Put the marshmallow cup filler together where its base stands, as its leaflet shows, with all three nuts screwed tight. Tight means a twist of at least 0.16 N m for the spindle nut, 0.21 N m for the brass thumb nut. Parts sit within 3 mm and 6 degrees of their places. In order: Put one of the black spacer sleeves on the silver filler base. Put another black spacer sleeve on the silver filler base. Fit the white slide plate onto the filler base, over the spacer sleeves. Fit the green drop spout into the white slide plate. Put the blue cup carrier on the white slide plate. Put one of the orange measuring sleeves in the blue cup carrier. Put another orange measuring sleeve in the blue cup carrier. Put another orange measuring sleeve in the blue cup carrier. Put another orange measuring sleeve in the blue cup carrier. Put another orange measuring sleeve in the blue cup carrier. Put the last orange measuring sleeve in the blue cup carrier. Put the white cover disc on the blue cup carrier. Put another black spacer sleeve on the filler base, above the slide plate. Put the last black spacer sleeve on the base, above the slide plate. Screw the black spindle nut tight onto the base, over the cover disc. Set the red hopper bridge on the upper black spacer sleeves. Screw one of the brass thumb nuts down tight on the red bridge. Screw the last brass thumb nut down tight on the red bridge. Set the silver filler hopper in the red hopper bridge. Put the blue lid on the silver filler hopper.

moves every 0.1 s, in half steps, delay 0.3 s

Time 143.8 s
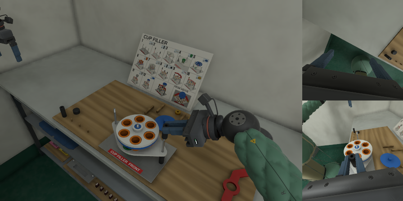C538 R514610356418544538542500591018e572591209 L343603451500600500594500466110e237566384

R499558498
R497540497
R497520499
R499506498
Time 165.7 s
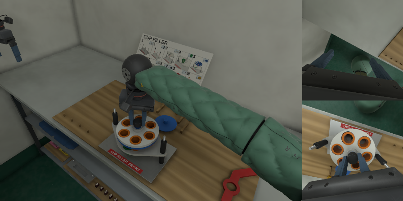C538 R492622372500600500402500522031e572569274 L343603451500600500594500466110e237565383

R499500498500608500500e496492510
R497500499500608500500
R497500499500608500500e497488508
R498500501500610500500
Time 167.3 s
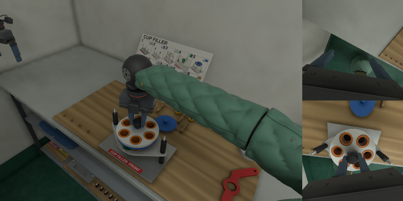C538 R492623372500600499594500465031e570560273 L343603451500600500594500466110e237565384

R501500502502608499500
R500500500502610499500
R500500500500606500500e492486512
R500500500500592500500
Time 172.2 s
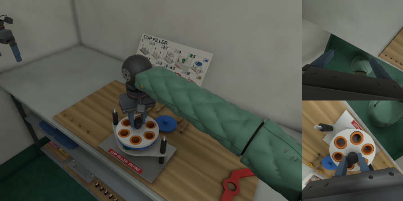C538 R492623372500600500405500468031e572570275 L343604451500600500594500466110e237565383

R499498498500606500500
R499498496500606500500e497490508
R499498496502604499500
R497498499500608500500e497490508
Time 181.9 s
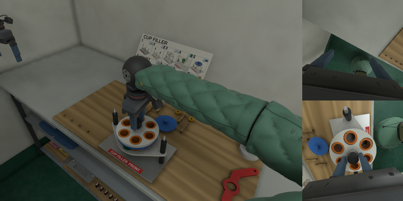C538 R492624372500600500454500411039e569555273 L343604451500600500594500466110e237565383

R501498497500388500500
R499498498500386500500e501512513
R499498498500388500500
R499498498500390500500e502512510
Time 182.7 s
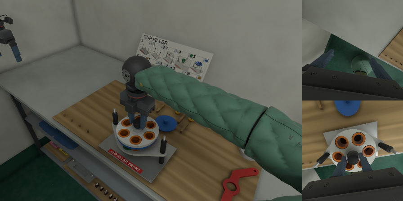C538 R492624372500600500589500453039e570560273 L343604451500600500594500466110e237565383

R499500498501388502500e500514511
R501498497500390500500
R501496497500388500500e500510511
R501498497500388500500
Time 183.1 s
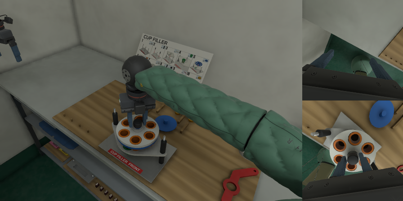C538 R492623372500600500597500525039e571563274 L343603451500600500594500466110e237565383

R501498497500390500500e500510511
R501498497500392500500
R499498498500394500500e500510511
R499498498500394500500
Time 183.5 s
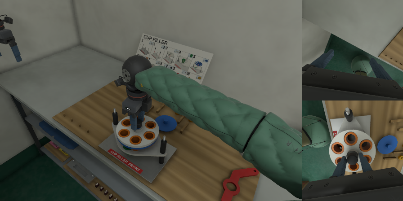C538 R492623372500600500536500593039e571565274 L343603451500600500594500466110e237565383

R499496498500394500500e501510508
R501498497500394500500
R501498497500394500500e499508509
R501498497500394500500
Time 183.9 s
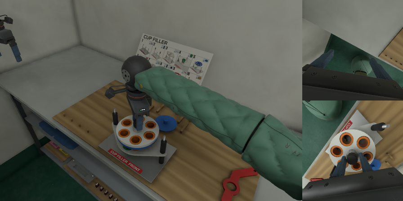C538 R492623372501600500467500594039e571567274 L343604451500600500594500466110e237565383

R499496498500392500500
R499498498500396500500e501510508
R501500497500396500500
R501498497500408500500
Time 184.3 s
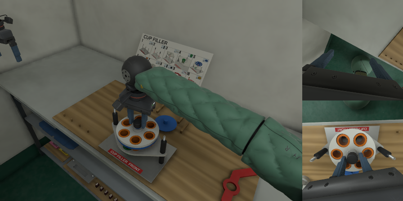C538 R492623372500600500405500532039e572569274 L343603451500600500594500466110e237565383

R499498498500426500484e498506512
R499498498500456500500
R501498497500488500500
hold
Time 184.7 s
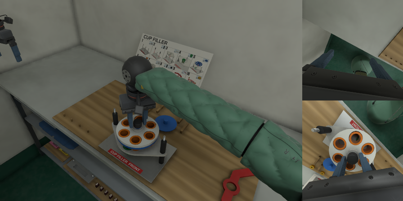C538 R492623372500600500408500461039e572571274 L343603451500600500594500466110e237565383

hold
hold
hold
R501498497500528500500
R501498497500558500500
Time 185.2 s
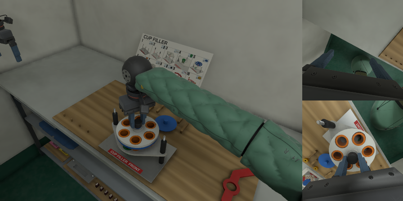C538 R492623372500600500413500451031e572571274 L343604451500600500594500466110e237565383

R501498497500580500500e497490508
R501498497500596500500
R499498498500604500500
R499498498500604500500e497494510
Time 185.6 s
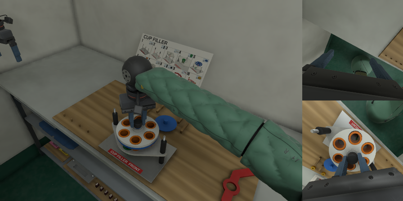C538 R492624372500600500403500478031e572571274 L343604451500600500594500466110e237565383

R499498496500606500500
R499498496500606500500e497492508
R499498496500606500500
R497498499500608500500e496490510
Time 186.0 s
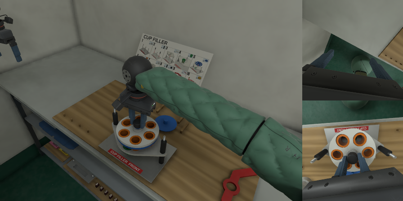C538 R492624372500600500415500553031e572569274 L343603451500600500594500466110e237565383

R497498499500606500500
R497498499500608500500e496488510
R497498499500608500500
R497498499500612500500
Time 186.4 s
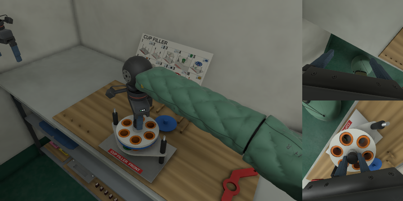C538 R492624372500600500470500595031e572567274 L343603451500600500594500466110e237566383

R498498501500614500500e496490510
R496498501500612500500
R496498501500612500500
R498498501502612499500e497490508
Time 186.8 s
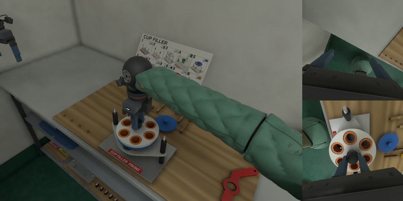C538 R492624372500600499559500581031e571565274 L343603451500600500594500466110e237565384

R499498503502610499500
R499498503502612499500e497490508
R499498503502612499500
R499498503502610499500e495486509
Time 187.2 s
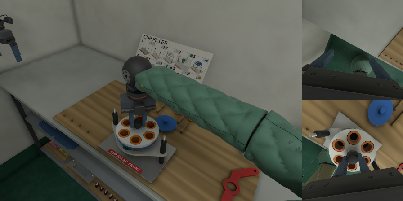C538 R492624372500600499599500510031e571562273 L343603451500600500594500466110e237565384

R501498502502614499500
R501498502502612499500e495486509
R501498502502612499500
R501498502502612499500e494486511
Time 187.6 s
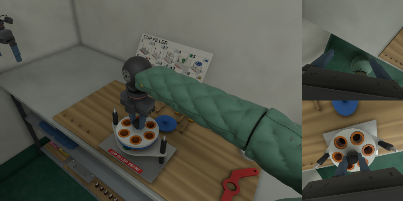C538 R492624372500600499574500432031e570560273 L343603451500600500594500466110e237565384

R503498501500610500500
R503498501500600500500e495488509
R502498499499584498500
R502498499500558500510
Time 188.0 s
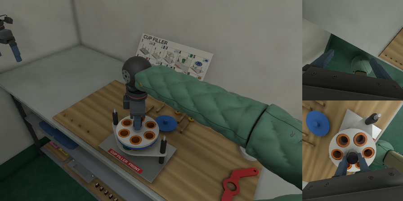C538 R492624372499600500498500400031e570557273 L343603451500600500594500466110e237565384

R502498499500524500508
R502498499500492500500
R501496497500464500500
R500496496500438500500e499504509
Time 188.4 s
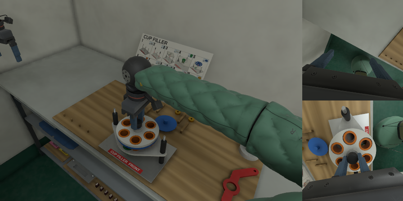C538 R492624372499600500447500415032e569555273 L343604451500600500594500466110e237565384

R499498498502412499500
R499498498502398499500
R501498497500394500500e502514510
R501498497500394500500
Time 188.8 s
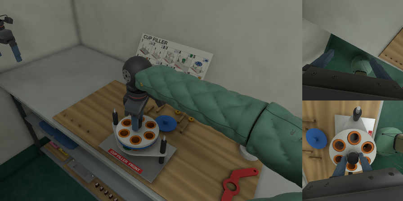C538 R492624372500600500479500402039e569556273 L343603451500600500594500466110e237565383

R499496498500392500500e499508513
R499498498500392500500
R499498498500392500500
R501498497500394500500e500512511
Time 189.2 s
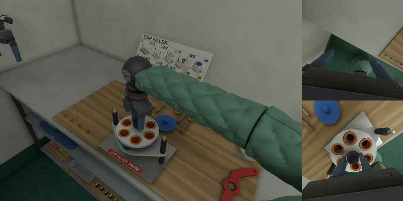C538 R492624372500600500555500417039e570559273 L343604451500600500594500466110e237565383

R501498497500392500500
R500498496500394500500e500510511
R500498496500392500500
R499496498501394502500e500510511
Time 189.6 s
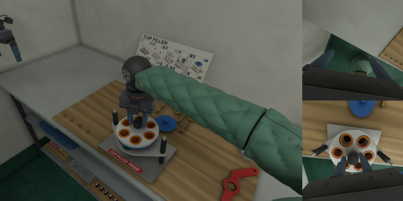C538 R492624372500600500599500483039e570561273 L343604451500600500594500466110e237566383

R499498498501396502500
R502498499500394500500e500510511
R501498497500394500500
R501498497500400500500
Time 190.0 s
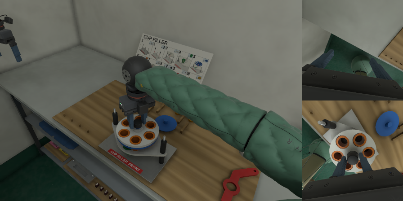C538 R492624372500600500580500560039e571563274 L343603451500600500594500466110e237565383

R501498497500420500500e501510508
R499498498500450500484
hold
hold
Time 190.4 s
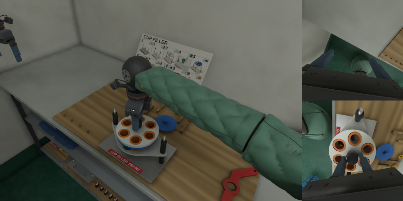C538 R492624372500600499517500598039e571566274 L343604451500600500594500466110e237565383

hold
hold
hold
hold
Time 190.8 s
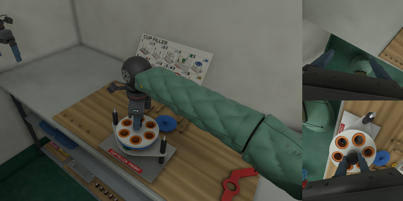C538 R492624372500600499502501600031e571566274 L343603451500600500594500466110e237565383

R502498499502544499490e497494508
R502498499502588499500
R502498499502602499500e497494508
R502498499502604499500
R502498499502604499500e495490509
R502498499502606499500
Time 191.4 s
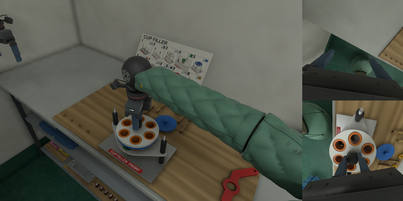C538 R492624372500600499534501594030e571565274 L343603451500600500594500466110e237565383

R501498497502606499500e496488506
R499498498500604500500
R499498498500602500500
R499498498499602498500e496490510
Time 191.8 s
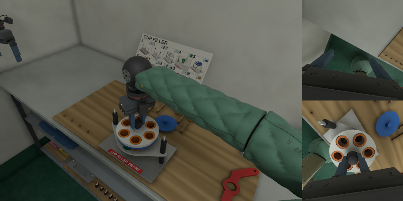C538 R492624372500600499590501543030e571563274 L343604451500600500594500466110e237566383

R499498498499590498500
R499498498500570500500
R499498498500496500500
hold
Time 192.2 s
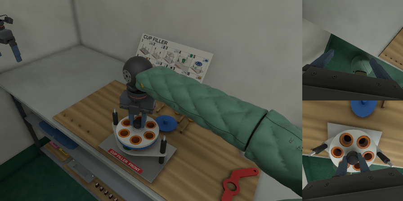C538 R492624372499600500595501467030e571561273 L343603451500600500594500466110e237565383

hold
hold
hold
R499498498500508500500e496492510
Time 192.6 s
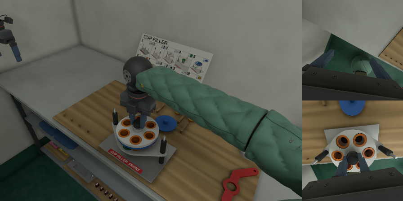C538 R492624372499600500589501454030e571562273 L343603451500600500594500466110e237566383

R499498498500516500500
R499498498500512500500
R499498498500506500500
hold
hold
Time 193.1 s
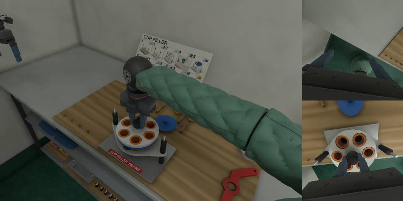C538 R492624372499600500586500449030e570560273 L343603451500600500594500466110e237566383

R499498498500502500510
hold
hold
hold
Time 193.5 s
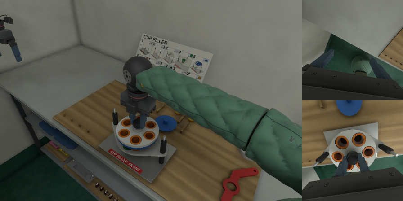C538 R492624372499600500585501448030e570560273 L343603451500600500594500466110e237566383

R501496497
hold
R499488498
R499474498
R507460495500498500500
R520448490500496500500
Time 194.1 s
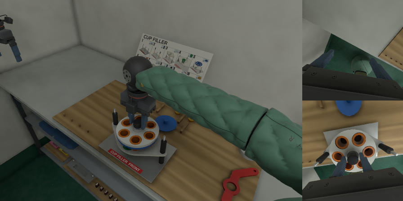C538 R492624372499600500585500447040e570560273 L343603451500600500594500466110e237566383

R543450483500482500500
R573464473500462500500
R590486466500442500500e515528436
R590500466500424500500e514532438
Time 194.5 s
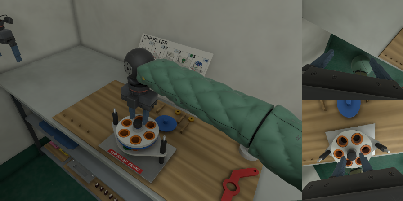C538 R494616372499600500585501448040e570559271 L343604451500600500594500466110e237566383

R584508469501414497500e513538445
R581516472501410497500e510536449
R578518473500410500500e507530452
R577520472500410500500
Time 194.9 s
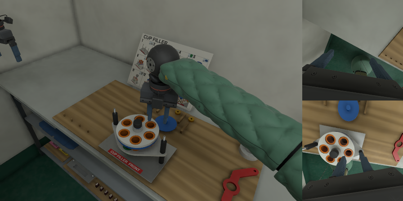C538 R511612365499600500599501487040e574564256 L343603450500600500594500466110e237566383

R576522470500410500500
R577526472499412498500
R577528472499410498500
R573530473500410500500e499522466
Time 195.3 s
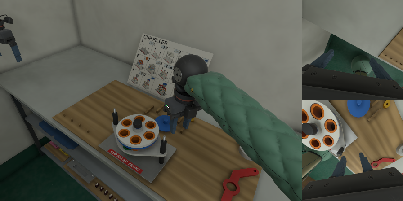C538 R527616361499600500589501545040e576572242 L343603451500600500594500466110e237565383

R571530474500410500500e499516464
R573534473502410499500
R571536474502410499500
R570538475500410500500
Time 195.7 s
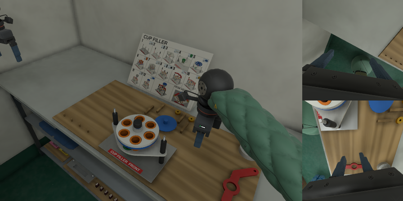C538 R543622354500600499542501591040e576579232 L343603451500600500594500466110e237566384

R569544473499410498500
R571552474499412498500
R571562474500424500500
R564570477500448500500
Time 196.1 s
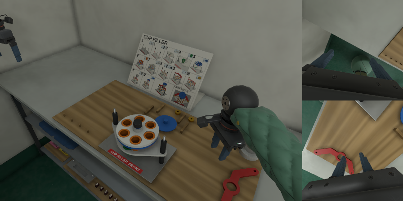C538 R562632348499600500466500594040e575585222 L343603450500600500594500466110e237566384

R546562482501472497500
R522546489501488497500
R505524496
R499506498
